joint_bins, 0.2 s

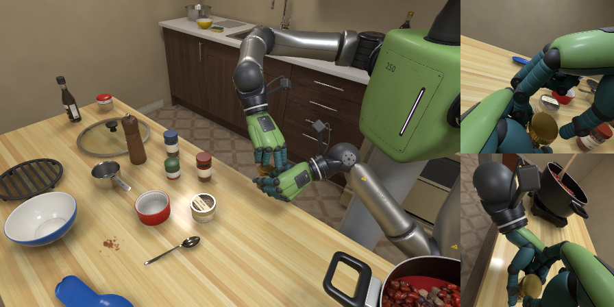R joints 91 26 -90 96 113 -60 -40, 468 40 145, 1 -1 -100, -24 97 -1, 41, tips 15 19 124, 23 75 125, 6 75 125, -10 41 66, -21 39 59. L joints 8 13 -38 132 -23 -75 105, 491 39 95, 60 -61 -51, -71 -70 0, 19, tips 15 -13 123, 17 -50 125, 6 -45 62, -10 -43 56, -22 -42 51. Camera 694 518 581, -20 -76 -61, -97 23 2

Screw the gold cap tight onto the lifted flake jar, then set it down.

126 127 129 126 130 125 120 112 128 128 128 128 128 128 128 128 128 128 128 128 128 128 128 128 128 128 128 128 128 128 12 128 128 128 128 128 128 128 128 128 128 128 128 128 128 128
